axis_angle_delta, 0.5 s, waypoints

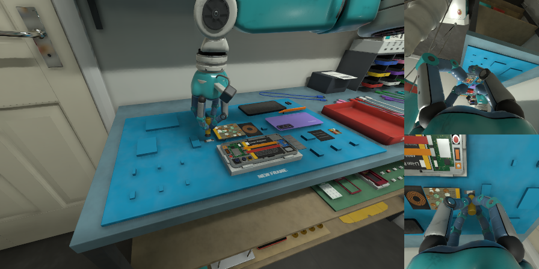R 443 -203 61, 1 2 -100, 82 58 2, 7, tips 0 -10 122, 10 0 122, 0 11 123, -10 0 122. L 357 123 159, -7 -41 -91, 63 69 -36, 6, tips 0 0 123, 19 0 91, 0 -19 91, -19 0 91. Base. Head -27 35. Camera 155 -40 260, 73 -37 -57, -45 -89 0

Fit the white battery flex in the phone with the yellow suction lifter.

right position: 0.0 0.1 -2.2; rotation: -0.34 -0.58 -0.74 0.7; gripper: 0.0; thumb: 0.0 2.2 -1.5; index: -3.2 0.0 -2.6; middle: 0.0 -3.2 -2.5; ring: 3.2 0.0 -2.5
left position: 0.0 0.0 0.0; thumb: 0.0 0.0 0.1; index: 0.0 0.0 0.0; middle: 0.0 0.0 0.1; ring: 0.0 0.0 0.0
base: 0.0 0.0 0.0
head: 0.0 0.1
